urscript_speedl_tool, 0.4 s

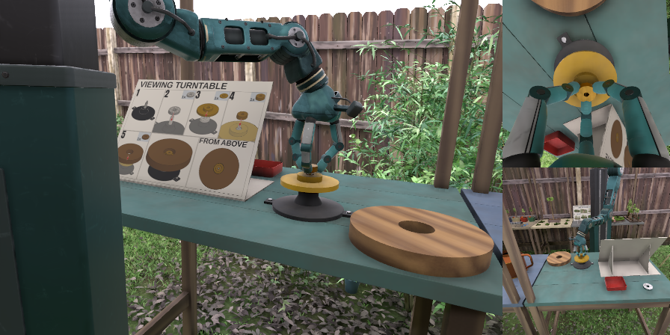R 126 144 680, -4 100 -2, -99 -5 -12, 24, tips 0 -20 151, 17 10 151, -17 10 151. Base. Camera 239, 1 22 98, 100 -3 0

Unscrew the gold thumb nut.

speedl(in_tool([0.000, -0.003, -0.003, 0.01, -0.01, -0.16]), a=5)
rq_move(239)
set_thumb([0.000, 0.000, 0.000])
set_index([0.000, 0.000, 0.000])
set_middle([0.000, 0.000, 0.000])
set_base([0.000, 0.000, 0.000])
